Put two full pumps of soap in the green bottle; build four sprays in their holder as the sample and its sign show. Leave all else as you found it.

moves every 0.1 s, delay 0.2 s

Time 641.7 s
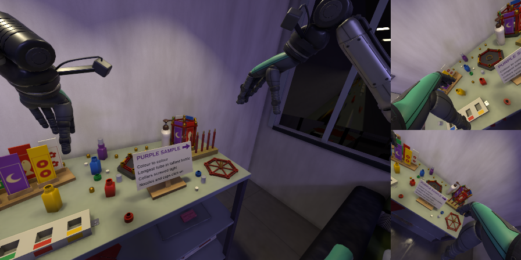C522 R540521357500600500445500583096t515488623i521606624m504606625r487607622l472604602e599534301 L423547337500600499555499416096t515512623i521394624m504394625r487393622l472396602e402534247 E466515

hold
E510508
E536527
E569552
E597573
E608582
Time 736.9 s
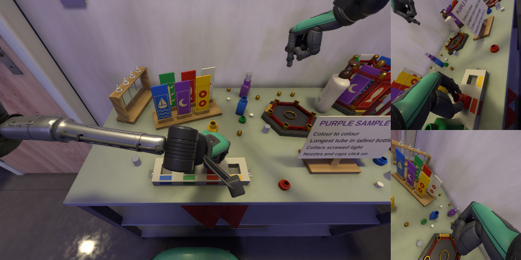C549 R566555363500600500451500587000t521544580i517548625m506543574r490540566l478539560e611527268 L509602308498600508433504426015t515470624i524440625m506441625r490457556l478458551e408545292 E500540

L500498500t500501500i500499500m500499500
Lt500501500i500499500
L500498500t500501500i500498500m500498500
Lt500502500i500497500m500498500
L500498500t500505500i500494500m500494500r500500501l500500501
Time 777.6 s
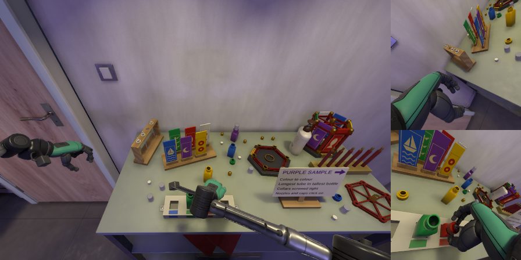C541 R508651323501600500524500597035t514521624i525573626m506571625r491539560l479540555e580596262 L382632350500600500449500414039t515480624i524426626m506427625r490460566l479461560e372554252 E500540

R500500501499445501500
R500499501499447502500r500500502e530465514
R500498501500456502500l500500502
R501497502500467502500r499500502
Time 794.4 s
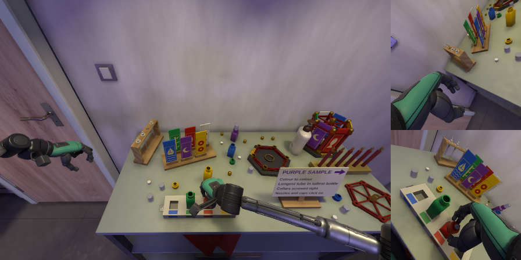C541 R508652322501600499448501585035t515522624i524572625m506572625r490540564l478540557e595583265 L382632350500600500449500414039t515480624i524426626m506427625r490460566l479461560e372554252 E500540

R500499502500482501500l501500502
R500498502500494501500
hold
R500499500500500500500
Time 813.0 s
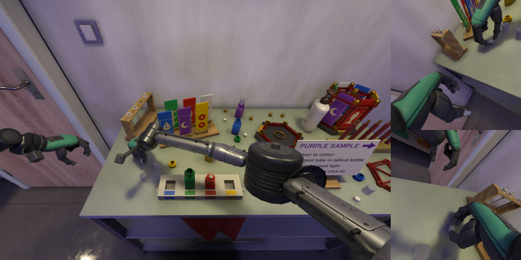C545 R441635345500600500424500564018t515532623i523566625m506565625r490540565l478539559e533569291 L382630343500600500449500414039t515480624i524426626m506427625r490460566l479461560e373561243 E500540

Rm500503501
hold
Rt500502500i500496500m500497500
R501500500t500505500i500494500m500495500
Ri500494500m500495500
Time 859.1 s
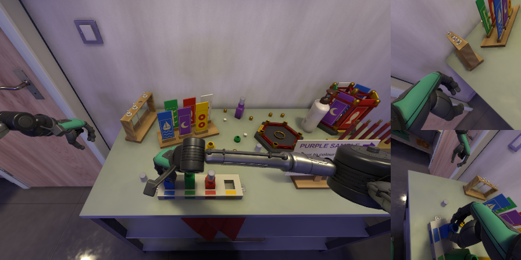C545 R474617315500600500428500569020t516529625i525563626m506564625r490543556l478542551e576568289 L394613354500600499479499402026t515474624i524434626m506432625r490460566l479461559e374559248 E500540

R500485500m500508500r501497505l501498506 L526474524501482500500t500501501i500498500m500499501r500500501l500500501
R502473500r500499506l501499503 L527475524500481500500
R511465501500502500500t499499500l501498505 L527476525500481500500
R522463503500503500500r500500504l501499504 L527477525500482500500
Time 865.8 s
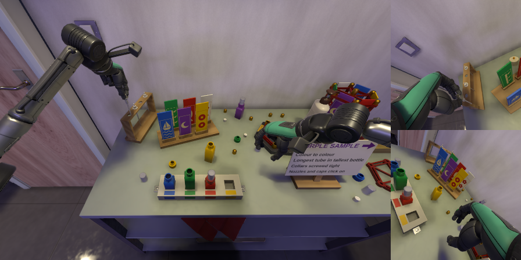C545 R552599326500600501450500587038t515520625i524573626m506574625r490541566l479539559e622542244 L435576370499600500517500401005t515463625i524442625m506444624r490457556l478458551e397564281 E500540

L520505472500518500500
L520505472500518500500
L520505472499518499500
L520505472499518499500
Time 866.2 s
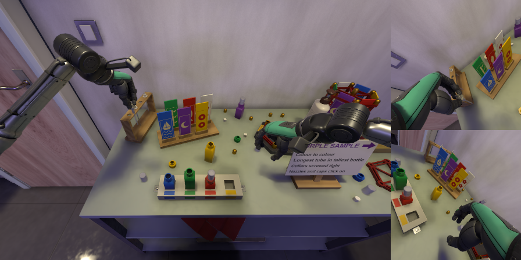C545 R552599326500600501450500587038t515520625i524573626m506574625r490541566l479539559e622542244 L444578357499600500489500401005t515463624i524442625m506444624r490457556l478458551e391566274 E500540

L520505473500519500500
L520505473500519500500
L520505472499518500500
L520505472499518500500
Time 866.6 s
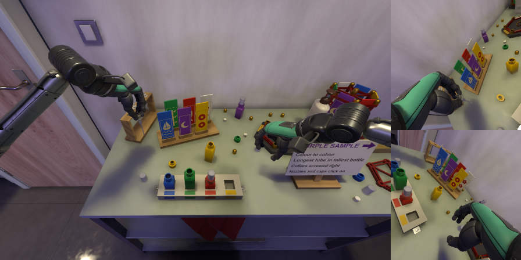C545 R552599326500600501450500587038t515520625i524573626m506574625r490541566l479539559e622542244 L453580346500600500462500407005t515463624i524442625m506444624r490457556l478458551e388567269 E500540

L520505472499518499500
L520504472500518499500
L520504472500518500500
L520505472499518500500
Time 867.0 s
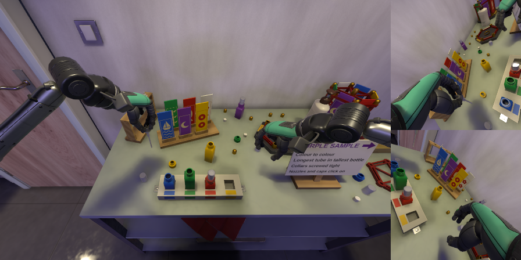C545 R552599326500600501450500587038t515520625i524573626m506574625r490541566l479539559e622542244 L461582333500600500439500421005t515463624i524442625m506444624r490457556l478458551e386568266 E500540

L520505473499518500500
L520505473500518500500
L518506475500517499500
L513510482499512499500
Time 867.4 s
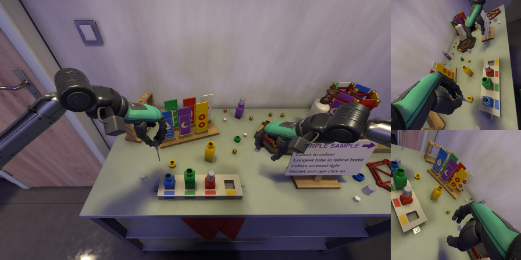C545 R552599326500600501450500587038t515520625i524573626m506574625r490541566l479539559e622542244 L470585321500600500420500440005t515463624i524442625m506444624r490457556l478458551e386570265 E500540

L508514489499507500500
L503511495
hold
hold
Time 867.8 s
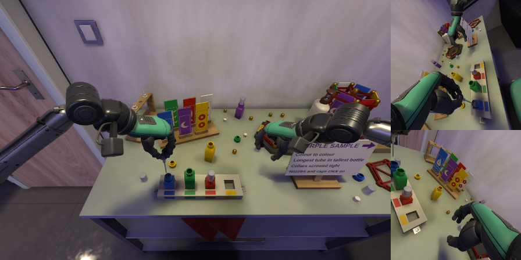C545 R552599326500600501450500587038t515520625i524573626m506574625r490541566l479539559e622542244 L474589316500600499413499450005t515463624i524442625m506444624r490457556l478458551e387572264 E500540

hold
L500504499503500498500
L499508498506500497500t503491497i498508497
L499511497505500498500
L499512498t502492498m500501500
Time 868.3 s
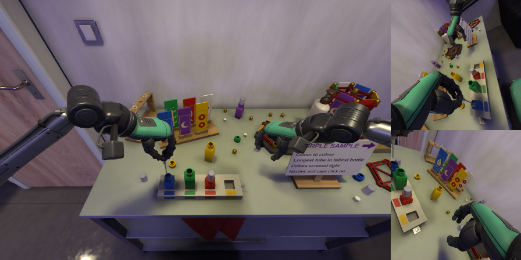C545 R552599326500600501450500587038t515520625i524573626m506574625r490541566l479539559e622542244 L474591316502600502413502450005t515463624i524442625m506444624r490457556l478458551e385572260 E500540

L500516499t502494498i499506498m500500501r500500501l500500501
L500521500
L500524500
L500525500m500501499r500500501
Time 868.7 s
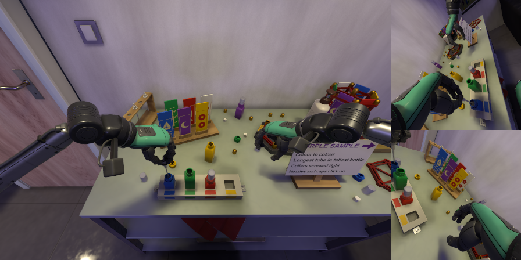C545 R552599326500600501450500587038t515520625i524573626m506574625r490541566l479539559e622542244 L473597315503600505413505451005t516463625i524442625m506444625r490457556l478458551e384573256 E500540

L500525500
L500524500
L500518500
L500512500
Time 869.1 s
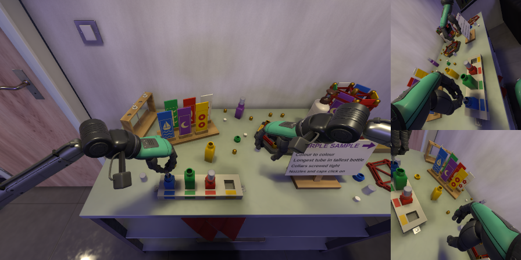C545 R552599326500600501450500587038t515520625i524573626m506574625r490541566l479539559e622542244 L473608315503600505413505450005t516463624i524442625m506444625r490457557l478458552e384576253 E500540

L500508500
L500506500
L500503500
L500501500
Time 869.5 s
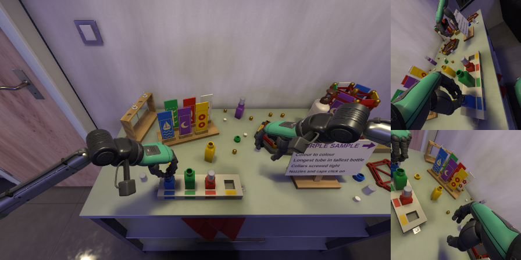C545 R552599326500600501450500587038t515520625i524573626m506574625r490541566l479539559e622542244 L473613315503600505413505450005t516463624i524442625m506444625r490457557l478458552e384576252 E500540

hold
hold
R511490503500501500500t500497500i500503500m500502500 Lt500497499i499503499
R522480507 L500499500t500501500i500501500m500501500
R531473511i500502500 L500498500i500499500m500499500
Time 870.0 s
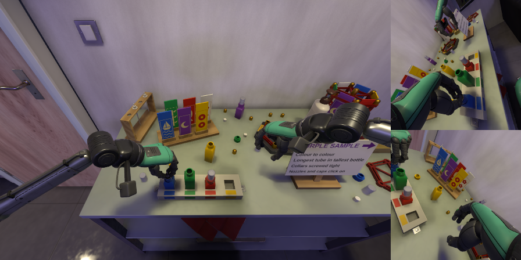C545 R552599326500600500450500587038t515520625i524573626m506574625r490541566l479539559e623541243 L473614315503600505413505450005t516463624i524442625m506444625r490457557l478458552e384577252 E500540

R537469512500501500500 Lt500501500i500498500m500498500
R541467512 L500498500t500502500i500497500m500497500
R542469510 L500496500t500503500i500497500m500496500
R544472509500501500500 L500486500t500508500i500492500m500491500r500500502l501502502
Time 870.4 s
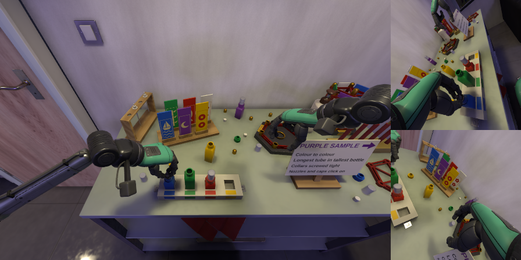C545 R566587331500600501452499588043t515518625i524576626m506575625r490541566l479539559e624536238 L473613315503600505413505450008t515465625i524441625m506443625r490457557l478458552e384576252 E500540

R546475507 L499475500t500513500i500487500m500486501l500501503
R548478505499501500500 L494466502500498500500r500503504l501502505
R549480503499501500500 L486465506500496500500m500493500r500502504
R550483502500501500500 L471477513500495500500i499498500r500501503l500500502
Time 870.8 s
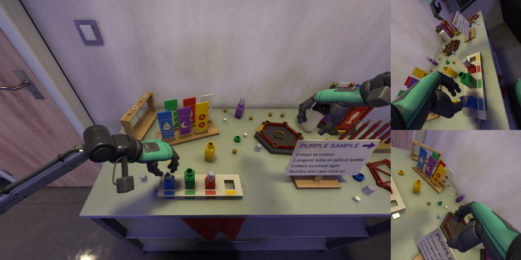C545 R586576335500600501453499588043t515518625i524576626m506575625r490541566l479539559e624534234 L473606315503600505413505450029t515475625i524430625m506431625r490458559l478460554e383574254 E500540

R550486500500501500500 L458492519499494500500r500500502l500500502
R551489498 L451501522499492500500t500501500r500500502
R552491497500501500500 L450502523499492500500r500500502
R552496494 L451501523499492501500r500500502l501500502
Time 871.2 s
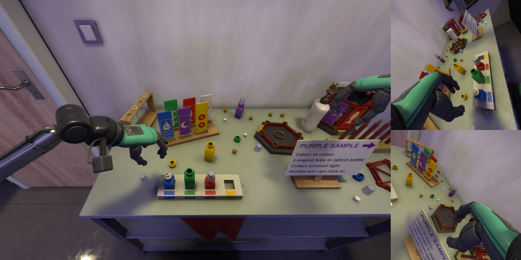C545 R607569335500600500454500589043t515518625i524576626m506575625r490541566l479539559e624532232 L459598322503600505418505443038t515479625i523426625m506427625r490460563l478460557e376565250 E500540

R552502491500502499500 L452500522499492501500r500500502
R551508488 L452501522499492501500
R548513485 L451501522499492500500
R544520485499501500500 L451501522499493500500
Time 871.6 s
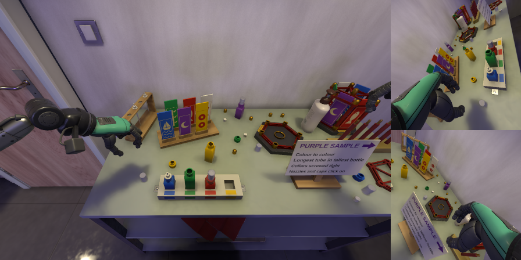C545 R630568332500600500456499590043t515518625i524576626m506575625r490541566l479539559e624532232 L438598332502600503425503433038t515480625i523426625m506427625r490460565l479461559e372558245 E500540

R540528485 L451501522499493501500
R531538489 L452501523500492501500
R522545492500501499500 L452501523500492501500
R511550496 L451501522499492501500
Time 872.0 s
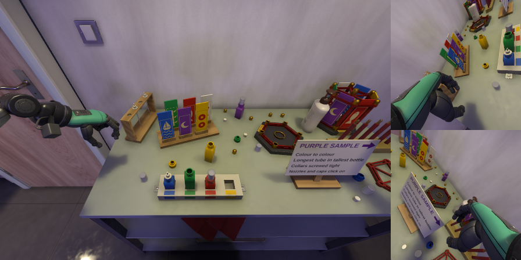C545 R648578326499600500457500590043t515518625i524576626m506575625r490541566l479539559e624533232 L417599341501600502433502426038t515480625i523426625m506427625r490460566l479461560e372557245 E500540

R504552498 L451500522499492500500
R501553500 L452501522499492500500
R500552500 L455501521499493501500
R500551500 L464501517500494501500
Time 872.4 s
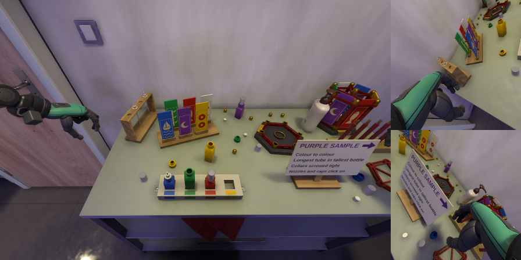C545 R652597325500600500457500590043t515518625i524576626m506575625r490541566l479539559e624535234 L399599350501600501441502419038t515480625i523426625m506427625r490460566l479461560e374559249 E500540

R500549500 L474500512500496501500
R500540499e497511513 L486500506500498501500
R500528499
R500513501
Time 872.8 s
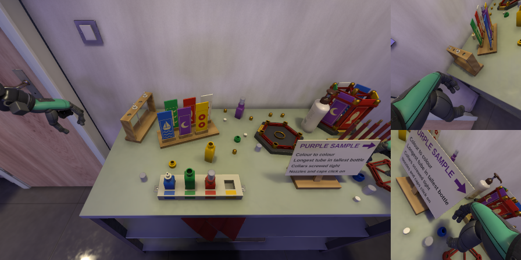C545 R652622324499600499457500591043t515518625i524576626m506576625r490541566l479539559e623543241 L382600358501600500449500414038t515480625i523426625m506427625r490460566l479461560e377561256 E500540

hold
hold
hold
R500500499
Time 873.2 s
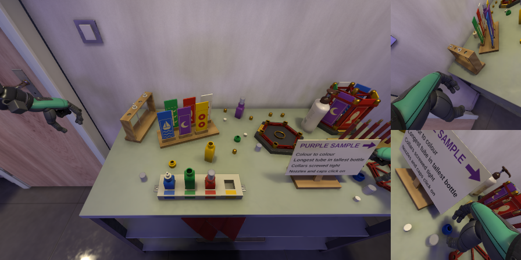C545 R652627324500600500458500591043t515518625i524576626m506576625r490541566l479539559e622544242 L382600358500600500449500414038t515480625i523426625m506427625r490460566l479461560e377560256 E500540

R500501500t500503500i500497500m500498500
R499507502t501507499
R498514503t500503500
R498517502500500499500
R499515501t500498500
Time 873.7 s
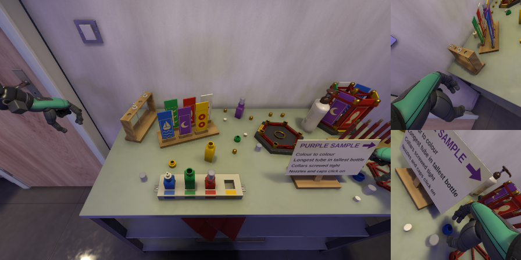C545 R652629325499600500458500591037t515522625i524573626m506574625r490541566l479539559e622545244 L382600358500600500449500414038t515480625i523426625m506427625r490460566l479461560e377560256 E500540

R500513500
R500511500
R500507500
hold
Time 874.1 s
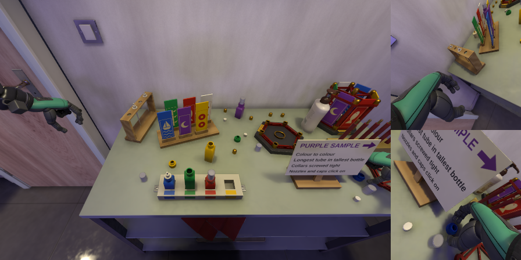C545 R652635325500600500458500591038t515520625i524573626m506574625r490541566l479539559e621549246 L382600358500600500449500414038t515480625i523426625m506427625r490460566l479461560e377560256 E500540

hold
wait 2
Rt500503500i500497500m500497500
R500499501t500505500i500495500m500495500
Rt500505500i500494500m500495500
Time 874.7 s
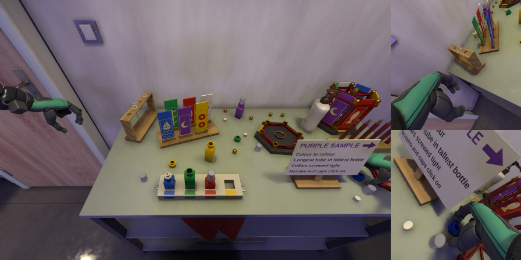C545 R652636325500600500458500591037t515521624i524572626m506573625r490541566l479539559e621549247 L382600358500600500449500414038t515480625i523426625m506427625r490460566l479461560e377560256 E500540

Rt500505500i500494500m500495500
Rt500504500i500494500m500495500
Rt500504500i500494500m500495500
Rt500501500i500499500m500499500
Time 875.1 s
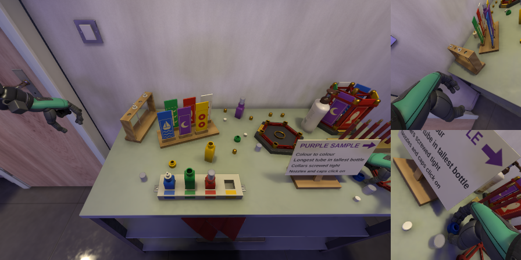C545 R652636326500600500458500591026t515526624i524566626m506567625r490541566l479539559e621549247 L382600358500600500449500414038t515480625i523426625m506427625r490460566l479461560e377560256 E500540

R500500500t501510497i499496498m500497498r500500499l500500499
R500498500t502519495i499493497m500493497r500500497l501500497
R500487500t502524492i498489496m500490496
R500472500t502522493r500500497
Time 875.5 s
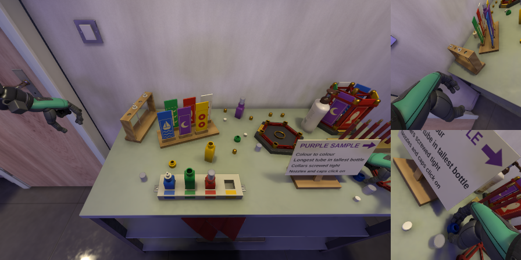C545 R652636326500600500458500591023t515527624i524564625m506566625r490541565l479539559e621549247 L382600358500600500449500414038t515480625i523426625m506427625r490460566l479461560e377560256 E500540

R500459500i498488497m500489496r500500497l501500498
R500450500l501500498
R500446499i499488496r500500497l500500498
R500445499500501501500t502522493m499489496l500500498
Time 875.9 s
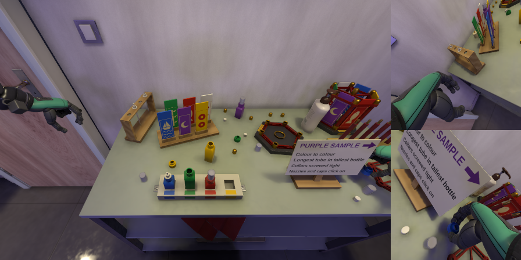C545 R652620326501600500458500591021t515528624i523564626m507566625r490540561l479539555e623541240 L382600358500600500449500414038t515480625i523426625m506427625r490460566l479461560e377560256 E500540

R500445500r500501497l500500498
R500445500
R499445501r500501498l500501498
R496446501
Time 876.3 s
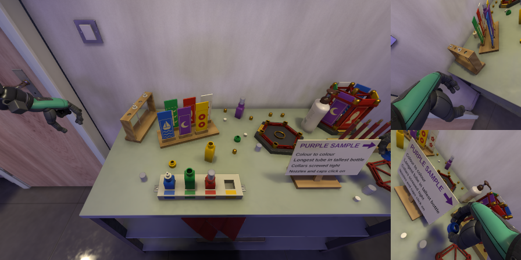C545 R652596326500600500458500591021t515528624i524563625m506565625r490541558l479539553e624535234 L382600358500600500449500414038t515480625i523426625m506427625r490460566l479461560e377560256 E500540

R486450504500499500500
R475456508r499501499l500501499
R463470513500498501500
R454484516500498501500
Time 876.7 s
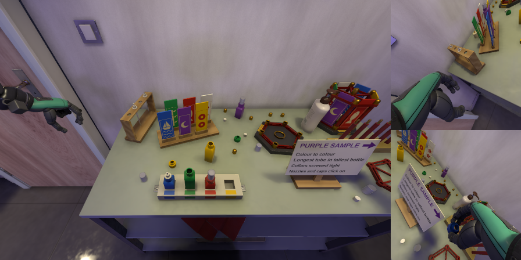C545 R648577327501600500458500591021t515528624i524563625m506565625r490541557l479540552e624533232 L382600358500600500449500414038t515480625i523426625m506427625r490460566l479461560e377560256 E500540

R450497518500498500500
R449505518500498500500
R448509517500497501500
R448509515500496501500
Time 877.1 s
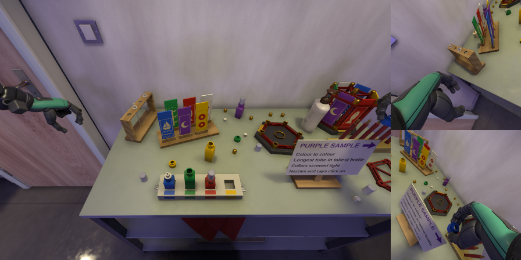C545 R626572335501600500455500589021t515528624i524563625m506565625r490542557l478541551e624533233 L382600358500600500449500414038t515480625i523426625m506427625r490460566l479461560e377560256 E500540

R448509513500494500500
R447509511500492500500
R446510508500490500500
R446510505500487500500
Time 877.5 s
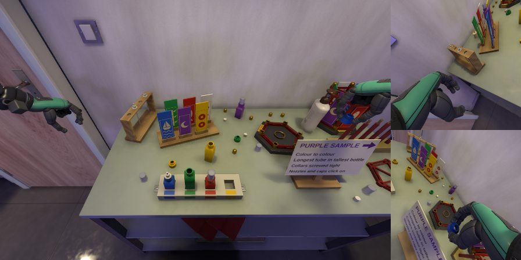C545 R603576340501600500447500585021t515528624i524563625m506565625r490542557l478541551e624535238 L382600358500600500449500414038t515480625i523426625m506427625r490460566l479461560e377560256 E500540

R447510503500484501500e497503518
R448509501500483501500e495504520
R449508499501482500500
R450510497500481500500
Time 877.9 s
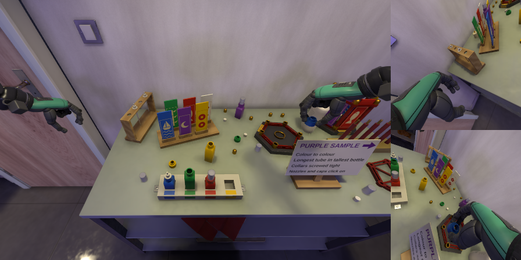C545 R580580342500600500430500572021t515528624i524563625m506565625r490542557l478541551e622538247 L382600358500600500449500414038t515480625i523426625m506427625r490460566l479461560e377561256 E500540

R451508497500481501500
R451509497500481501500
R451509497500481500500
R451509497500481500500
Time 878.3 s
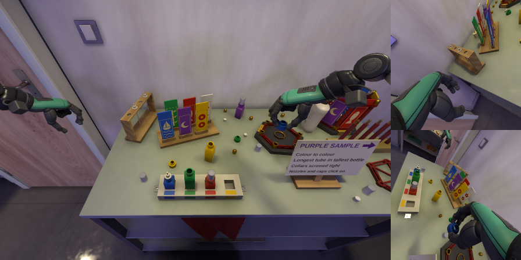C545 R559584341500600500413500549021t515528624i524563625m506565625r490542557l478541551e618542257 L382600358500600500449500414038t515480625i523426625m506427625r490460566l479461560e377561256 E500540

R452509496500481501500e483508528
R454508496500481501500
R457507495500481500500
R459507494500482500500
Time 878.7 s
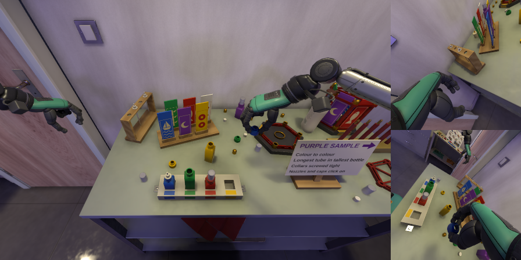C545 R541588339500600500403500526021t515528624i524563625m506565625r490542557l478541551e613546266 L382600358500600500449500414038t515480625i523426625m506427625r490460566l479461560e377561256 E500540

R462507493500482500500t504522493r500501499l500501500
R465506492500481500500
R468506491500481501500
R470505491500481501500e479503518
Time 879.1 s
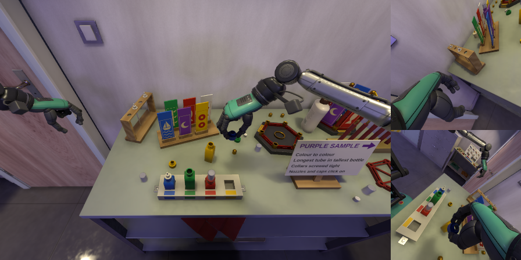C545 R524591337500600500400500498021t516528624i524563625m506565625r490543556l478541551e604550277 L382600358500600500449500414038t515480625i523426625m506427625r490460566l479461560e377561256 E500540

R472505490500481500500
R474504490500481500500
R475504490500482500500
R476504490500482500500t501523492
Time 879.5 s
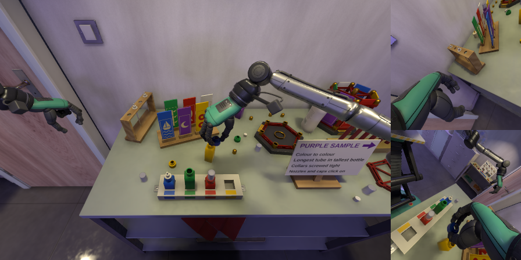C545 R510593332500600500406500467021t517528624i524563625m506565625r490543556l478542551e592552287 L382600358500600500449500414038t515480625i523426625m506427625r490460566l479461560e377561256 E500540

R477504490500481500500
R478504489500481500500
R478503489500481500500
R478503489500481500500
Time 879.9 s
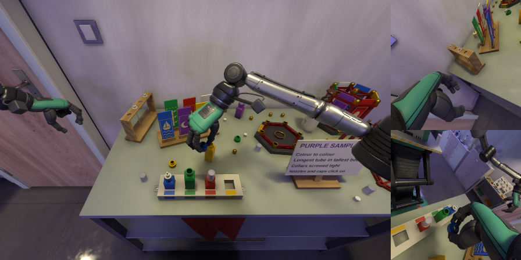C545 R500595328500600500419500442021t516528624i524563625m506565625r490543556l478542551e581553293 L382600358500600500449500414038t515480625i523426625m506427625r490460566l479461560e377561256 E500540

R478504490500481500500
R478504490500482500500e472497509
R478504489500482500500
R478503489500481500500
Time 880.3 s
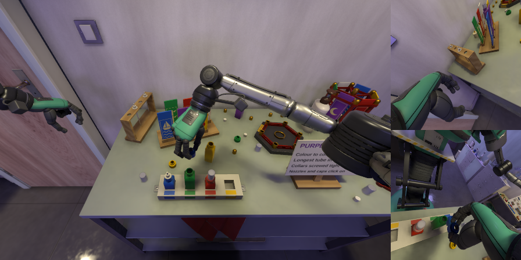C545 R492597324500600500436500424021t516528624i524563625m506565625r490543556l478542551e572554296 L382600358500600500449500414038t515480625i523426625m506427625r490460566l479461560e377561256 E500540

R478504489500481500500
R477504489500481500500
R477504489500482500500
R478504489500483500500
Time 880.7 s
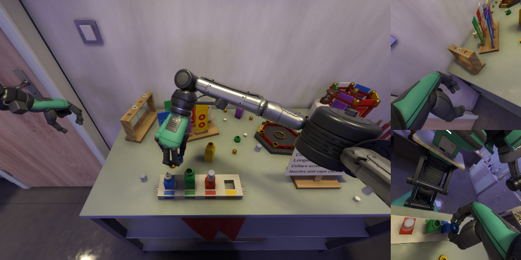C545 R481599319500600500463500407021t516528624i524563625m506565625r490543556l478542551e555553299 L382600358500600500449500414038t515480625i523426625m506427625r490460566l479461560e377561256 E500540

R484510492500487500500
R491514495500492500500
R496511497
R499504499501499501500
